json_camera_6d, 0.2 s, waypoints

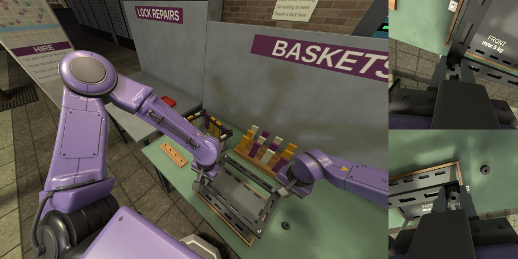R 340 248 517, 0 71 70, 69 51 -51, 25. L 40 211 554, 0 71 71, 84 38 -38, 25. Base. Camera 1505, 0 -71 -71
{"right": {"position": [0.340, 0.248, 0.517], "rotation": [0.724, -0.485, 0.490, 0.689, 0.511, -0.513], "gripper": 0.025}, "left": {"position": [0.040, 0.211, 0.554], "rotation": [0.540, -0.594, 0.596, 0.842, 0.383, -0.380], "gripper": 0.025}, "base": [0.000, 0.000, 0.000]}

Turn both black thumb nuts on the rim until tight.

{"right": {"position": [0.340, 0.249, 0.518], "rotation": [0.980, -0.139, 0.145, 0.201, 0.692, -0.694], "gripper": 0.000}, "left": {"position": [0.039, 0.212, 0.555], "rotation": [0.892, -0.318, 0.321, 0.452, 0.633, -0.629], "gripper": 0.000}, "base": [0.000, 0.000, 0.000]}
